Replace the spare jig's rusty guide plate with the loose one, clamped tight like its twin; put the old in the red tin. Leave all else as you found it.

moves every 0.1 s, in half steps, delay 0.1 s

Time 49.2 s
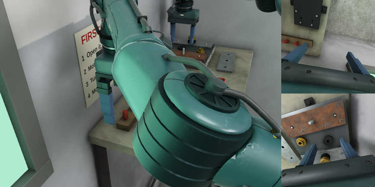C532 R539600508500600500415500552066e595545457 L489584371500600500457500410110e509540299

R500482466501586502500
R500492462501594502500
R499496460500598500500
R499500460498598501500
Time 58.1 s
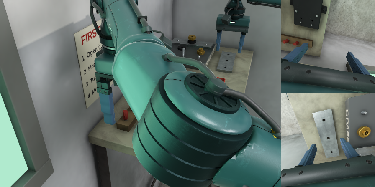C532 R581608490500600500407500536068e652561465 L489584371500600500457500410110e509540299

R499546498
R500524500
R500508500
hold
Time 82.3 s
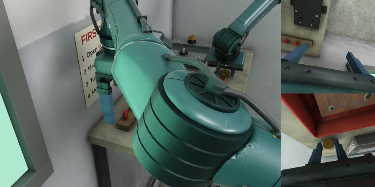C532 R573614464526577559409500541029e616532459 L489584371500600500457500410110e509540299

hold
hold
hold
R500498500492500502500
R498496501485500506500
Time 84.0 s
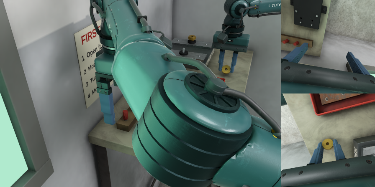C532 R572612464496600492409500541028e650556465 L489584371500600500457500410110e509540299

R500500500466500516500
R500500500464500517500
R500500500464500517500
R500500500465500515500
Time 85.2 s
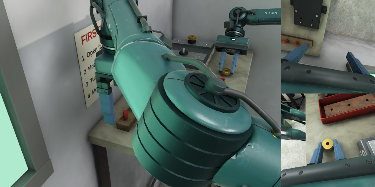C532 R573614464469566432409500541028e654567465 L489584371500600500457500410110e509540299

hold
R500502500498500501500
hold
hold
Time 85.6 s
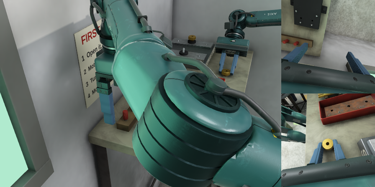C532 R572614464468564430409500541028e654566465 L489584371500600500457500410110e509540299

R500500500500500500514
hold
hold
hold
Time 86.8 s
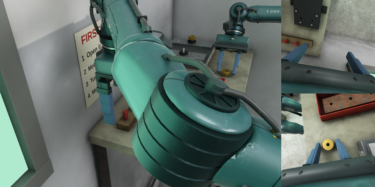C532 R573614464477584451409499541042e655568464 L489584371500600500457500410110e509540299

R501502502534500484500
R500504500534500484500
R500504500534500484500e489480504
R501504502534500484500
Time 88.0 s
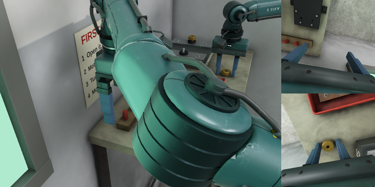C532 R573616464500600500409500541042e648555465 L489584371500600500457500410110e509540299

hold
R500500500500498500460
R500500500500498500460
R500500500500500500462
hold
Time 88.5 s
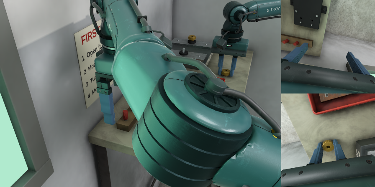C532 R573616464500600500409500541029e648555465 L489584371500600500457500410110e509540299

hold
hold
R500490500
R500474500
R500454500
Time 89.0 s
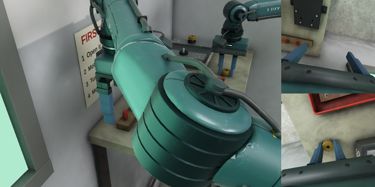C532 R573614464500600500409500541028e648555465 L489584371500600500457500410110e509540299

R501438502
R488432511
R463434529
R440452549
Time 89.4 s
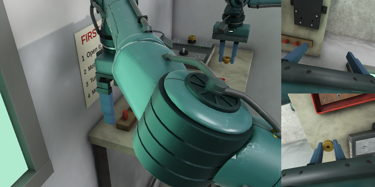C532 R570600467500600500409500541028e645548464 L489584371500600500457500410110e509540299

R423478563502500499500
R413498570
R411504571
R418504567
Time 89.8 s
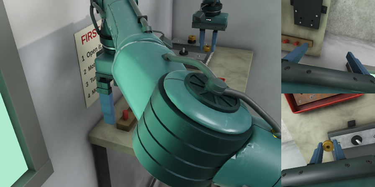C532 R552598480501600500409501541028e625537462 L489584371500600500457500410110e509540299

R430502559
R443502547e428514494
R461502533
R477502521
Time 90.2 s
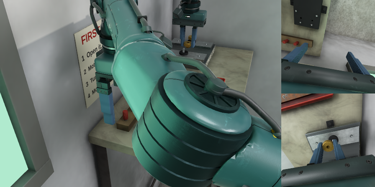C532 R540598490500600500409500541028e609539461 L489584371500600500457500410110e509540299

R491500512
R496500505
hold
hold
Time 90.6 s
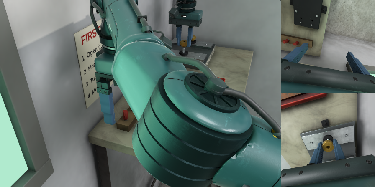C532 R538598491500600500409500541028e607539460 L489584371500600500457500410110e509540299

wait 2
R500502500
R500504500
R500508500
R500510500
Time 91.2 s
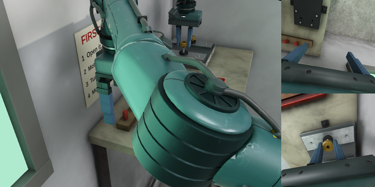C532 R538599491500600500409500541028e607540460 L489584371500600500457500410110e509540299

R502510499
R502510499
R500508500
R500510500
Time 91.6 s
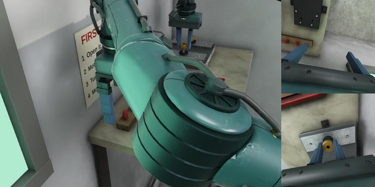C532 R538601491500600500409500541028e607540460 L489584371500600500457500410110e509540299

R500510500
R500508500
hold
hold
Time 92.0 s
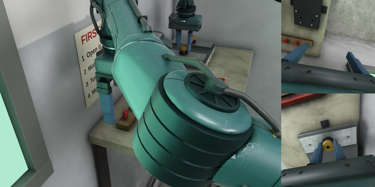C532 R538603491500600500409500541028e607541461 L489584371500600500457500410110e509540299

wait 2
R499500498500544500500
R500500500500590500500
R500500500500610500500
R500500500500610500500
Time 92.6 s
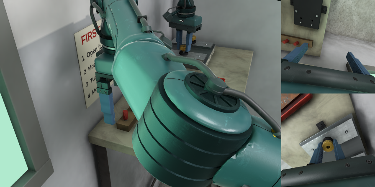C532 R538603491500600500440500580028e606539460 L489584371500600500457500410110e509540299

R500500500500610500500e495494496
R500500500500612500500
R500500500500612500500
R501500502500610500500
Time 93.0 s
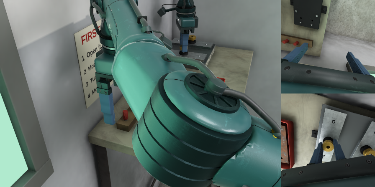C532 R538603491500600500515500599028e605537458 L489584371500600500457500410110e509540299

R501500502500610500500
R501500502500610500500
R503500501503612501500
R503500501502612499500e499490494
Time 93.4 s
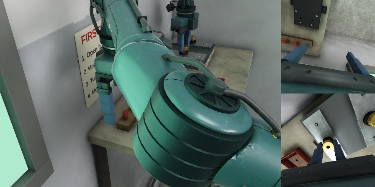C532 R538603492500600500581500558028e603534456 L489584371500600500457500410110e509540299

R503500501500610500500e503500501
R503500501500610500500e503502501
R503500501500612500500e503502501
R502500499500612500500
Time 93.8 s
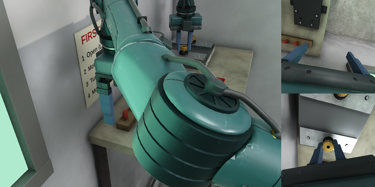C532 R538603492500600500598500482028e603534456 L489584371500600500457500409110e509540299

R502500499500610500500e503500501
R502500499500610500500
R502500499500612500500e506504503
R502500499500612500500
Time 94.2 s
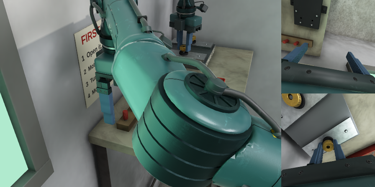C532 R538603492500600500556500417028e603534456 L489584371500600500457500410110e509540300

R502500499500610500500
R502500499500602500500
R502500499500568500500
hold
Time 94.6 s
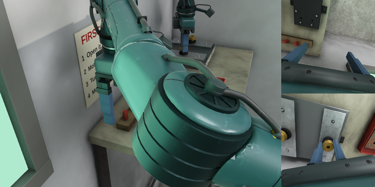C532 R538603491500600500492500400028e602532454 L489584371500600500457500410110e509540299

hold
R502500499502500499500
hold
hold
R500498500500500500500
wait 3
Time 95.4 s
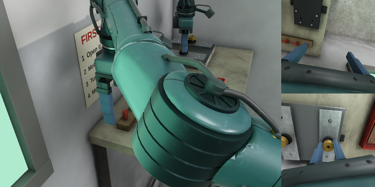C532 R538603491500600499489499401028e602531454 L489584371500600500457500410110e509540299

R500500500500500500510
R500500500500500500509
hold
R500500500
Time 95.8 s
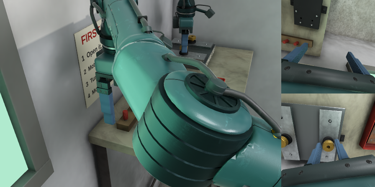C532 R538603491500600499489499401037e602531454 L489584371500600500457500410110e509540299

R500500500500496500500
R502500499502462499500
R502500499502420499500
R500500500500394500500
R500500500500390500500
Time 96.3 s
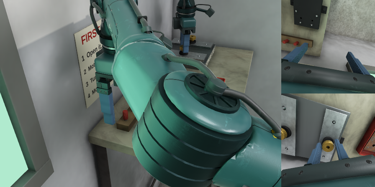C532 R539603491500600500526500403037e603533455 L489584371500600500457500410110e509540299

R500500500500388500500
R500500500499388498500e509518513
R500500500499388498500
R500502500500388500500
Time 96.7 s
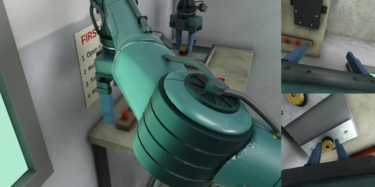C532 R539603491500600500587500452037e605536458 L489584371500600500457500410110e509539299

R499500498500388500500
R500500500500388500500
R500500500500390500500e508516510
R500500500500390500500
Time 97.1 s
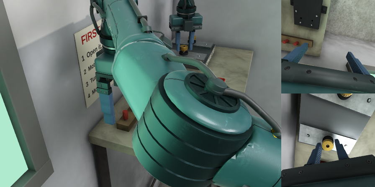C532 R539603491500600500596500529037e606538459 L489584371500600500457500410110e509540299

R498500501500388500500
R498500501499388498500
R500500500499388498500
R500500500500388500500e507514508
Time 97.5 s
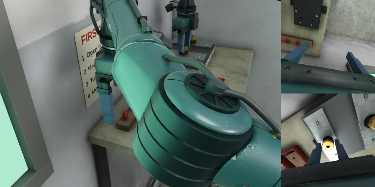C532 R538603491500600500545500589037e607540460 L489584371500600500457500410110e509540299

R500500500500388500500
R500500500500388500500
R500500500500388500500
R500500500500388500500
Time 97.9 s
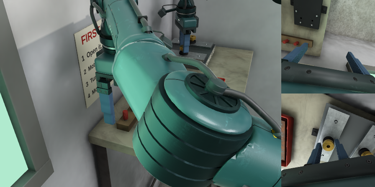C532 R538603491500600500467500594037e608543462 L489584371500600500457500410110e509540299

R500500500499388498500e501516506
R500500500499390498500e499506503
R500500500500388500500
R497498499500388500500
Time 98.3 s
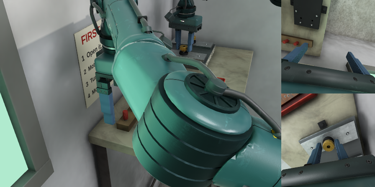C532 R539603491500600500409500542037e608544462 L489584371500600500457500410110e509539299

R500500500500388500500
R500502500499390498500e498496496
R500500500499388498500
R498498501500392500500
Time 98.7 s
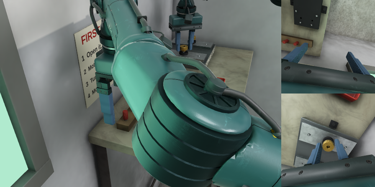C532 R538603491500600500407500463037e608544462 L489584371500600500457500410110e509540299

R500500500500424500500
R500500500500466500500
R500500500
hold
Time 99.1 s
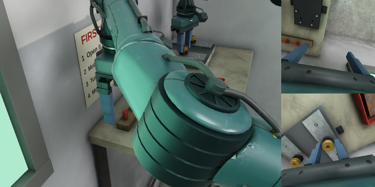C532 R538602491500600500432500427037e608544462 L489584371500600500457500410110e509540299

hold
hold
R500500500500500500463
hold
hold
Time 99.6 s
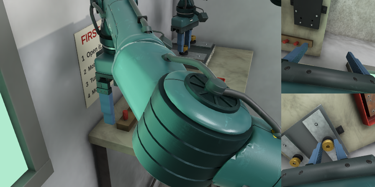C532 R538603491500600500432500427029e608544462 L489584371500600500457500410110e509540299

hold
R500500500500518500500
R500500500500558500500
R500500500500594500500
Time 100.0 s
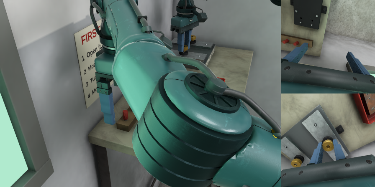C532 R538603491500600500420500440028e608543462 L489584371500600500457500410110e509540299

R500500500500608500500
R500500500500612500500e498494496
R500500500501612502500
R500500500501610502500
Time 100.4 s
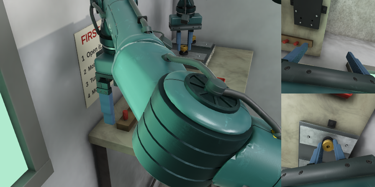C532 R538603491500600500401500515028e607542461 L489584371500600500457500410110e509540299

R500500500500610500500
R500500500501612502500
R502500499501612502500e501492497
R502500499500612500500
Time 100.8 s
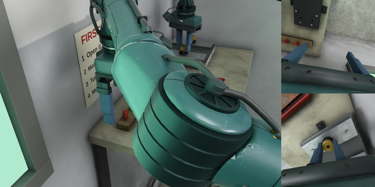C532 R538603491500600500442500581028e606539460 L489584371500600500457500410110e509540299

R502500499500612500500
R502500499502612499500
R502500499502610499500
R502500499500610500500
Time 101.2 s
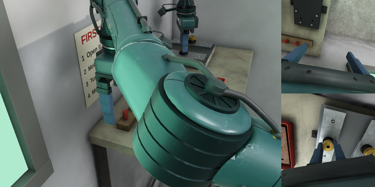C532 R538603491500600500518500598028e605537458 L489584371500600500457500410110e509540300

R503500501500610500500e497490495
R503500501502612499500
R502500499500612500500
R502500499500612500500e496490493
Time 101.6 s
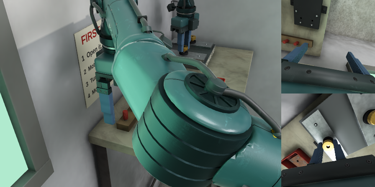C532 R538603492499600500583501556028e604534456 L489584371500600500457500410110e509540299

R504500498500612500500e497496499
R504500498500612500500
R502500499500610500500e501502502
R502500499500610500500
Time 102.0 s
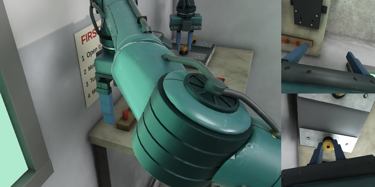C532 R538603492500600500598500479028e603533456 L489584371500600500457500410110e509540299

R502500499500612500500e504504503
R502500499500612500500
R502500499500612500500e505504504
R503500501500612500500
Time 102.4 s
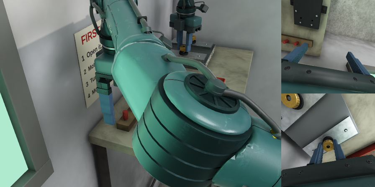C532 R538603491500600500553500415028e603534456 L489584371500600500457500410110e509540299

R503500501500612500500
R503500501500596500500e495490491
R503500501500554500500
hold
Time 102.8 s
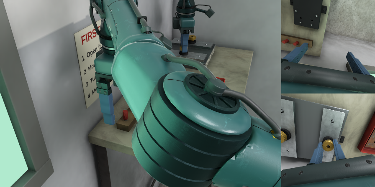C532 R538603491499600500492500400028e602532455 L489584371500600500457500410110e509540299

hold
R500500500500500500500
hold
hold
hold
R500500500500500500510
R500500500500500500509
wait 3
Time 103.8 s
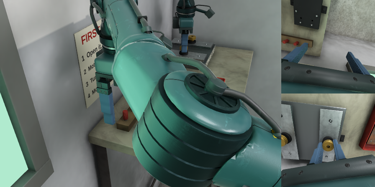C532 R538603491500600500491500400030e602532455 L489584371500600500457500410110e509540300

hold
hold
R503500501500470500500
R503500501500428500500
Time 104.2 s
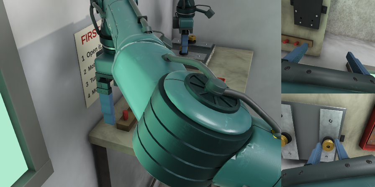C532 R538603491500600500493500400037e603532455 L489584371500600500457500410110e509540299

R503502501502398499500
R500502500502390499500
R500500500499388498500
R500500500499390498500e508518511
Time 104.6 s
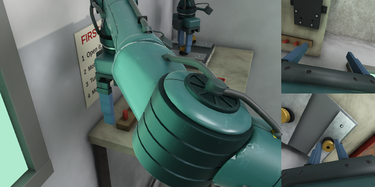C532 R539603492500600500560500420037e604535457 L489584371500600500457500410110e509540299

R500500500500388500500
R500500500500388500500
R499500498500388500500
R500500500500388500500
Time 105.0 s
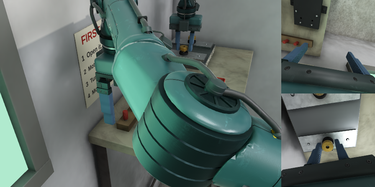C532 R539603491500600500599500488037e606538459 L489584371500600500457500410110e509540299

R500500500500390500500e508516510
R500500500500390500500
R500500500499390498500
R500500500499388498500
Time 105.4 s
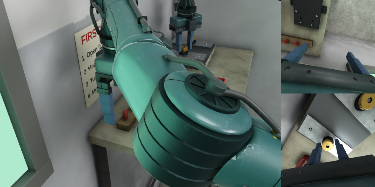C532 R539603492500600500578500563037e607540460 L489584371500600500457500410110e509540299

R497500499500388500500
R500500500500388500500e507514508
R500500500500390500500
R501502502500390500500
